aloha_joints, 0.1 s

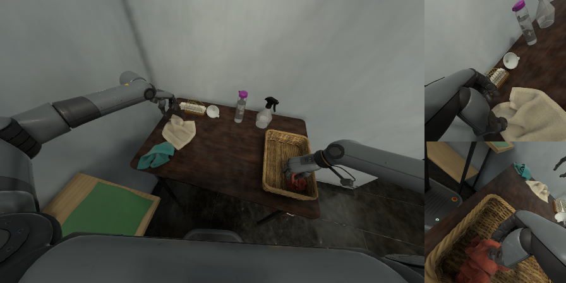R joints 10 96 -39 123 108 -45 -61, 388 -332 776, -3 -13 -99, 19 97 -14, 5, tips 17 38 123, 25 59 125, 6 59 125, -13 54 121. L joints 58 67 -65 92 81 -44 6, 675 246 879, -1 -1 -100, -85 53 0, 41, tips 17 -18 124, 26 -76 125, 6 -76 125, -15 -76 121. Torso joints 611. Base. Head 3 53. Camera 124 4 1357, 60 3 -80, 5 -100 0
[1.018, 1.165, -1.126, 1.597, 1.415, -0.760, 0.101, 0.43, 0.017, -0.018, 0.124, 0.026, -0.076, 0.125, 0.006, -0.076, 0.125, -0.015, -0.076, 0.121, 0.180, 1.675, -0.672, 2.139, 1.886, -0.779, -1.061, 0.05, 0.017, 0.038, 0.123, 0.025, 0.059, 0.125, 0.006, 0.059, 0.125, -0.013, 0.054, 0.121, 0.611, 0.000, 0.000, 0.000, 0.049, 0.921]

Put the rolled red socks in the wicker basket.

[1.018, 1.166, -1.126, 1.598, 1.415, -0.759, 0.102, 0.43, 0.017, -0.018, 0.124, 0.026, -0.075, 0.125, 0.006, -0.075, 0.125, -0.015, -0.076, 0.121, 0.167, 1.693, -0.681, 2.177, 1.830, -0.691, -0.914, 0.00, 0.018, 0.049, 0.120, 0.024, 0.051, 0.123, 0.006, 0.054, 0.123, -0.013, 0.052, 0.121, 0.611, 0.000, 0.000, 0.000, 0.049, 0.920]
